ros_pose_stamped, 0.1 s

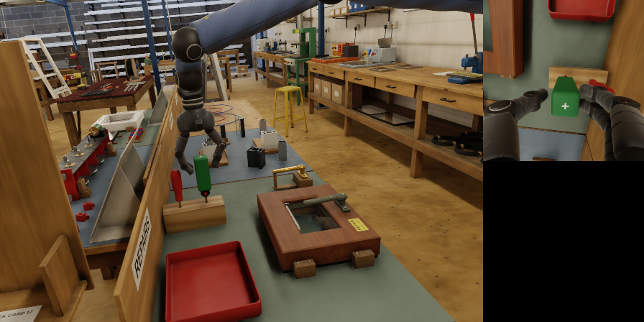R 974 -315 133, -1 0 -100, 91 41 -1, 56, tips 0 -40 177, 15 39 178, -15 39 178. Base. Camera 615 600 494, 23 -91 -35, -97 -21 -9
pose: {position: {x: 0.9744, y: -0.3150, z: 0.1330}, orientation: {x: -0.542, y: -0.840, z: 0.004, w: 0.006}}
gripper: {position: 0.0560}
thumb: {thumb_x: 0.0000, thumb_y: -0.0400, thumb_z: 0.1766}
index: {index_x: 0.0152, index_y: 0.0385, index_z: 0.1780}
middle: {middle_x: -0.0152, middle_y: 0.0385, middle_z: 0.1780}
base: {forward: 0.0000, left: 0.0000, turn_left: 0.000}

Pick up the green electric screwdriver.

pose: {position: {x: 0.9740, y: -0.3155, z: 0.1099}, orientation: {x: -0.542, y: -0.840, z: 0.003, w: 0.004}}
thumb: {thumb_x: 0.0000, thumb_y: -0.0399, thumb_z: 0.1769}
index: {index_x: 0.0152, index_y: 0.0389, index_z: 0.1782}
middle: {middle_x: -0.0152, middle_y: 0.0389, middle_z: 0.1782}
base: {forward: 0.0001, left: 0.0002, turn_left: 0.000}
